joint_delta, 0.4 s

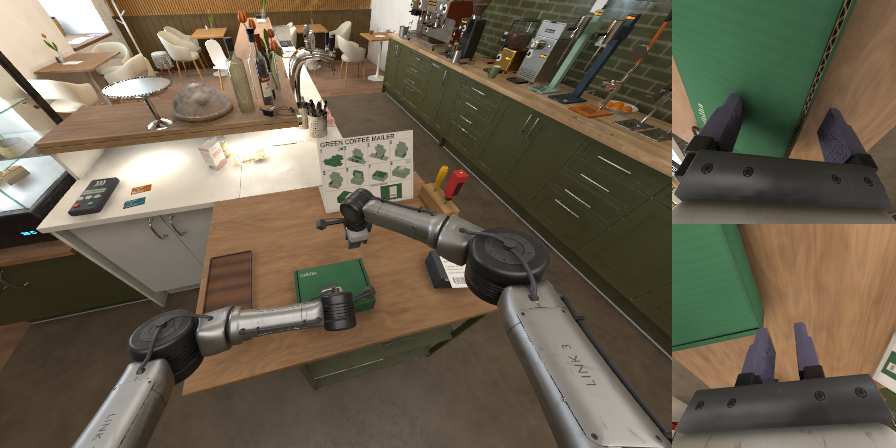R joints 86 14 -105 58 91 -70 -53, 674 -93 1038, 10 1 -99, 98 15 11, 25. L joints 61 14 -90 99 36 -89 5, 495 -13 968, 43 7 -90, -89 -14 -43, 84. Torso joints 472. Base. Head -4 49. Camera 238 -6 1619, 66 -5 -75, -7 -100 0

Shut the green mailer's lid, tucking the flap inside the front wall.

R530669468719339632620501 L496498498495500504499499 B500500500
